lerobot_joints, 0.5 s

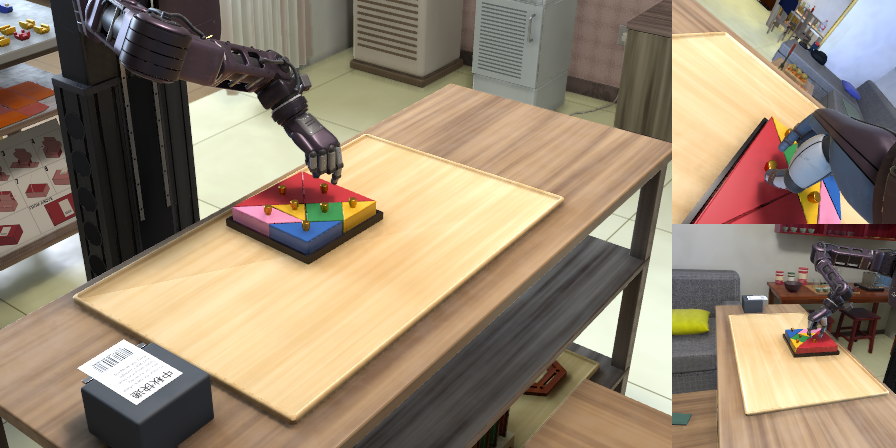R joints 97 30 -120 126 38 -73 116, 454 -35 80, 3 8 -100, 100 -5 3, 16, tips 13 18 105, 13 58 106, 5 37 57, -8 35 51, -18 34 45. Torso joints 616. Base. Camera 1377 -1167 838, -54 68 -51, 79 62 -1
{"j1.pos": 97.1, "j2.pos": 29.5, "j3.pos": -119.7, "j4.pos": 125.9, "j5.pos": 38.2, "j6.pos": -73.2, "j7.pos": 116.4, "grip.pos": 20, "thumb_x.pos": 12.9, "thumb_y.pos": 18.4, "thumb_z.pos": 104.8, "index_x.pos": 13.3, "index_y.pos": 58.1, "index_z.pos": 105.7, "middle_x.pos": 5.3, "middle_y.pos": 36.7, "middle_z.pos": 56.8, "ring_x.pos": -8.2, "ring_y.pos": 35.1, "ring_z.pos": 50.5, "little_x.pos": -17.8, "little_y.pos": 33.8, "little_z.pos": 45.3, "t1.pos": 615.7, "forward.pos": 0.0, "left.pos": 0.0, "turn_left.pos": 0.0}

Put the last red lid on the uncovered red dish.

{"j1.pos": 101.6, "j2.pos": 29.2, "j3.pos": -120.3, "j4.pos": 127.2, "j5.pos": 41.9, "j6.pos": -72.4, "j7.pos": 116.9, "grip.pos": 27, "thumb_x.pos": 12.9, "thumb_y.pos": 15.8, "thumb_z.pos": 104.6, "index_x.pos": 12.8, "index_y.pos": 62.9, "index_z.pos": 105.5, "middle_x.pos": 5.3, "middle_y.pos": 36.7, "middle_z.pos": 61.9, "ring_x.pos": -8.2, "ring_y.pos": 34.5, "ring_z.pos": 54.3, "little_x.pos": -17.9, "little_y.pos": 32.0, "little_z.pos": 48.6, "t1.pos": 616.8, "forward.pos": 0.1, "left.pos": 0.0, "turn_left.pos": 0.0}
